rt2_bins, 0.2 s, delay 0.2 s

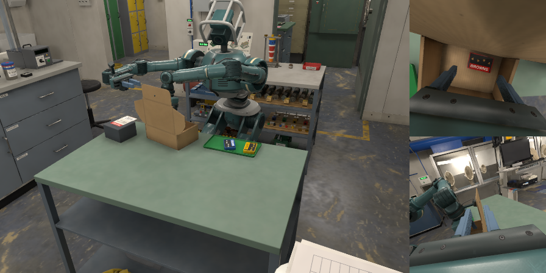R 580 -121 277, 2 100 -1, 100 -2 -4, 28. L 516 -6 100, 22 1 -98, -1 -100 -1, 91. Base. Camera 1467 1010 706, -69 -56 -45, -62 78 -3

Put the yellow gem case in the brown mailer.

0 128 128 128 128 128 128 191 123 166 129 127 127 172 45 128 128 128
